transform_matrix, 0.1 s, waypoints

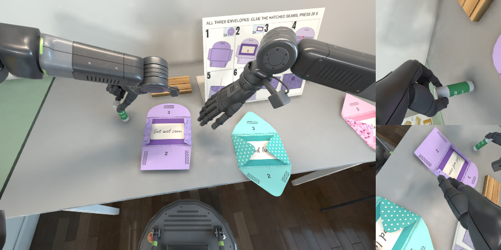R 420 -145 93, -1 -34 -94, 2 94 -34, 30, tips 56 103 75, 27 144 97, 4 153 102, -18 145 97, -40 123 85. L 487 238 84, -33 63 -70, -91 -42 4, 10, tips 17 -29 124, 16 -62 125, 7 -45 63, -10 -43 56, -22 -41 51. Base. Head 0 49. Camera 148 0 494, 53 0 -85, 0 -100 0
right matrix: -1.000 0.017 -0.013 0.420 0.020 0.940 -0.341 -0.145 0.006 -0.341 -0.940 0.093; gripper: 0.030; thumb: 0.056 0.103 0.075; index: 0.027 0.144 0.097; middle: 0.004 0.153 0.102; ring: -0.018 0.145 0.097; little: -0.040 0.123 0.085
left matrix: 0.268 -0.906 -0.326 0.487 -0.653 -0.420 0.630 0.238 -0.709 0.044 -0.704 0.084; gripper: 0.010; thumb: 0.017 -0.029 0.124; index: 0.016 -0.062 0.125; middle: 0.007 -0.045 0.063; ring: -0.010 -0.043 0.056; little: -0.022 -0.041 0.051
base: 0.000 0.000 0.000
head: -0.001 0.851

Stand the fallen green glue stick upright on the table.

right matrix: -1.000 0.018 -0.013 0.420 0.021 0.943 -0.332 -0.144 0.006 -0.332 -0.943 0.094; gripper: 0.029; thumb: 0.056 0.104 0.075
left matrix: 0.269 -0.907 -0.325 0.488 -0.654 -0.419 0.630 0.238 -0.707 0.043 -0.706 0.080; gripper: 0.000; thumb: 0.019 -0.044 0.120; index: 0.017 -0.047 0.120; ring: -0.010 -0.044 0.056; little: -0.021 -0.041 0.051
base: 0.000 0.001 0.000
head: 0.010 0.844
